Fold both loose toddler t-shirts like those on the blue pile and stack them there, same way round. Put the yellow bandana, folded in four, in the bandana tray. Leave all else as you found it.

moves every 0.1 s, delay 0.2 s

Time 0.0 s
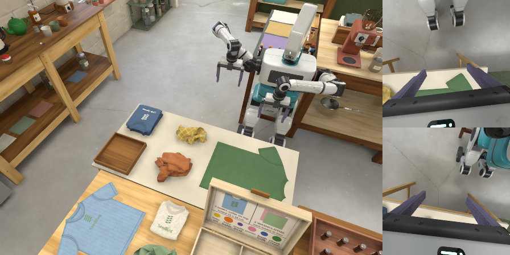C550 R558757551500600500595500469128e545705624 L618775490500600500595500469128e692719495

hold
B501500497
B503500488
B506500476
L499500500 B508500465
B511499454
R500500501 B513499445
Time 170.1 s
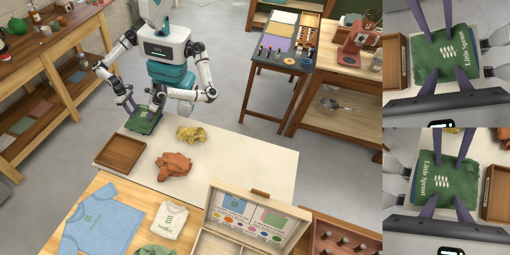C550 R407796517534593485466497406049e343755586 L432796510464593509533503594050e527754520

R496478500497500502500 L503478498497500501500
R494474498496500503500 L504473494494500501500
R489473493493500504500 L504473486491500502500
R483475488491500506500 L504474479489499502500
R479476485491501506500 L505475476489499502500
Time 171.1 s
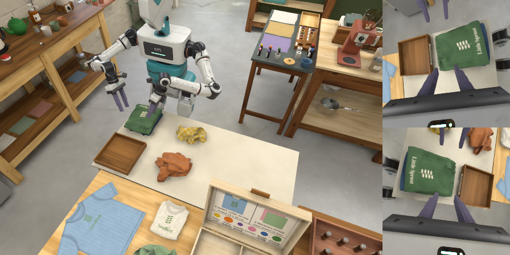C550 R394773508523591465468473409049e338745586 L436773495461591487532527591050e530743517

R483482488495500503500 L505482479494500501500
R488488491496500502500 L503487485496500501500
R494494495 L501494492
hold
R500500500 L500500500
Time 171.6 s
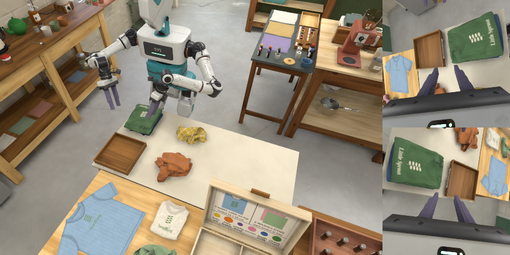C550 R385763501518588456469463413049e336740586 L439763484459588477531537587050e531738516

hold
R500500500
B500500504
B500500511
B501500519
B502500526
R501500499 L501500500 B502500533
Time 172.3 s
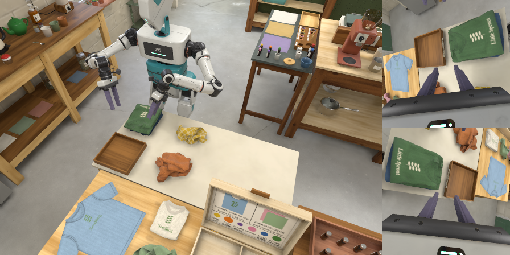C550 R386763500518588456470463412049e337740584 L441763483460588476530538588050e533738517

B502500540
B502500547
R501500500 B503500554
B503500560
L501500500 B503500564
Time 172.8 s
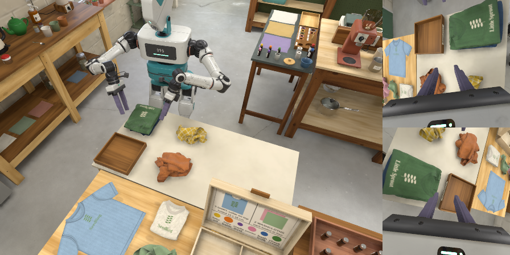C550 R403763490524588459482463409049e343740567 L460763481463588471518538591050e546738527

L501500500500499500500 B504500569
B504501573
B504501576
R501500500 B504500579
B504500581
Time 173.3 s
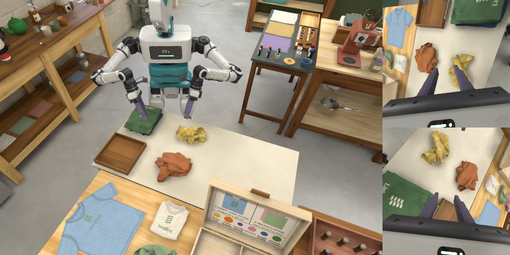C550 R438763479533588467505463407049e360740538 L494763484472588462494538592050e567738551

L500500500 B504500582
B505500582
B505500583
B504501582
B504501580
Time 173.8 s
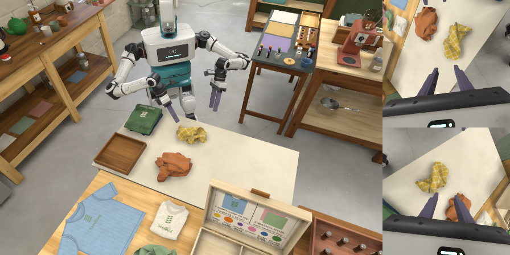C550 R482763478542588479534463413049e390740510 L534763500485588455466538586050e583738585

B504500577
B504500574
B504500570
B503500566
B503500561
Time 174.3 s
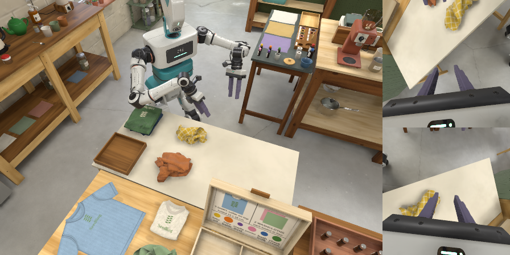C550 R520763488546588491556463426049e426740492 L564763524497588453444538574050e588738622

B503501556
B503500550
L500500499 B502500543
R499500499 B502500536
B501500529
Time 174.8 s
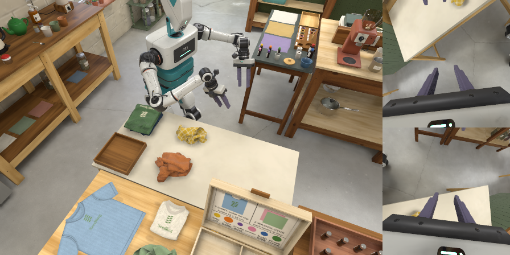C550 R551763506547588503573463442049e456740487 L585763552509588454427538557050e584738650

B501500521
R499500500 L499500500 B501500513
R499500499 L499500499500501500500 B501500506
R499500499 B505500502
B515500500
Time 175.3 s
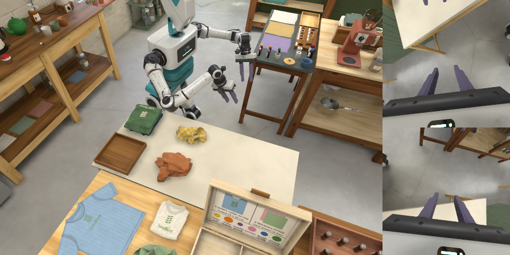C550 R562763515547588507578463450049e469740487 L591763564514588455422538550050e580738661

B528500500
B541500501
B550500501
B557500501
B561500501
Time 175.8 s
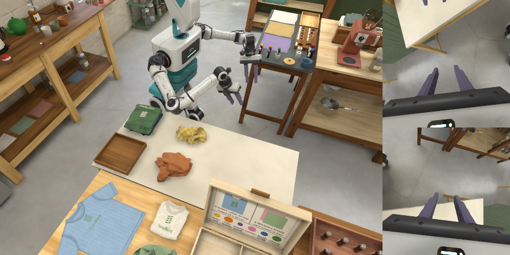C550 R571763509547588507578463450049e478740480 L600763558514588455422538550050e589738655

B563500501
B561500501
B557500501
B550500501
B541500501
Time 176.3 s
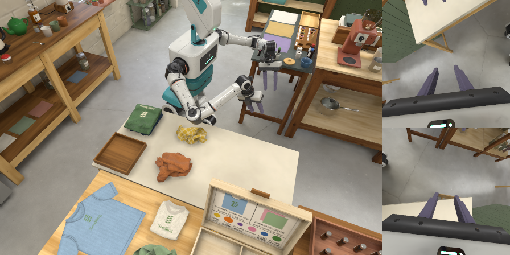C550 R600763491546588508579463450049e506740462 L628763540514588455422537549050e617738638

B530500500
B518500500
B506500499
B500500495
B499500488
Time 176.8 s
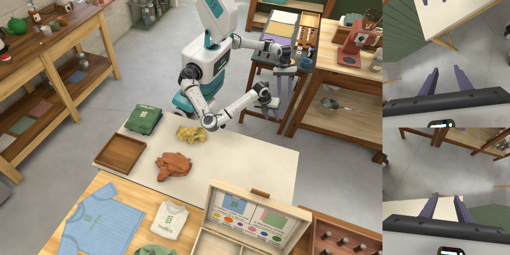C550 R617763480546588508579463450049e524740451 L646763530514588455421537549050e634738627

B501500480
B502500472
L500500499 B502500465
R499500499 B502500458
L499500499 B502500451
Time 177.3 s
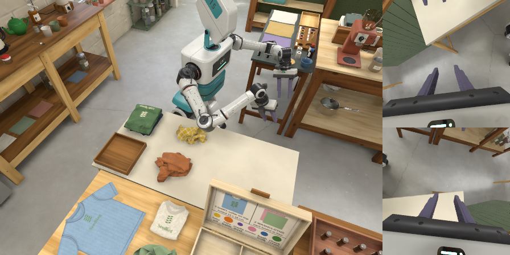C550 R612763476547588506576463447049e517740451 L643763524512588454424538553050e637738620

B502500445
B503500439
R499500500 B503500434
L500500499 B503500430
B503500426
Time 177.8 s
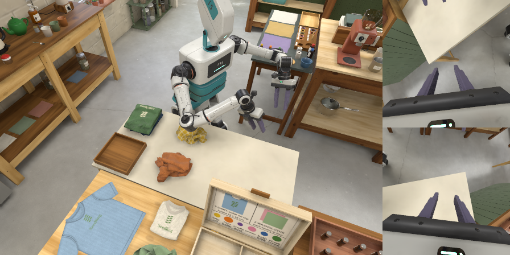C550 R590763457547588496564463433049e493740452 L630763498502588453436538567050e643738594

B503500423
B503500421
B503500419
B503499418
B503499417
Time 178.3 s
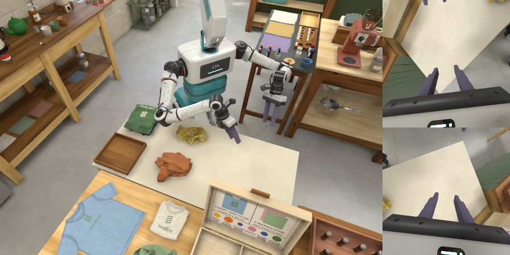C550 R554763439544588483542463417049e459740462 L604763467489588454458537583050e644738556

R499500500 B503500418
B503500419
B503500421
B503500424
B503500428
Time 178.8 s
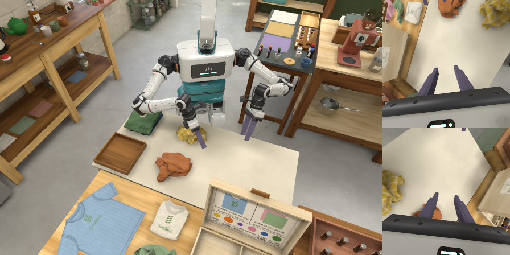C550 R510763433537588470514463408049e427740484 L567763443475588460486537592050e632738516

B503500432
R501500500 B503500436
B502500441
B502500447
B502500453
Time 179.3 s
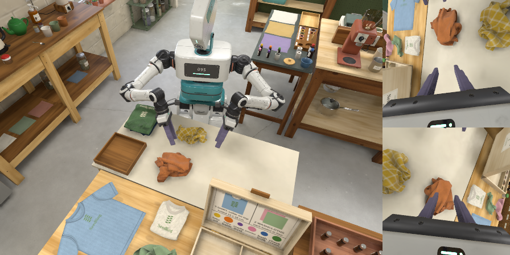C550 R476763438528588462491463408049e407740510 L533763434466588467509537592050e612738485

L501500500 B502500460
R501500499 B501500467
B501500475
L501500500 B501500482
R501500499 L502500500 B501500490
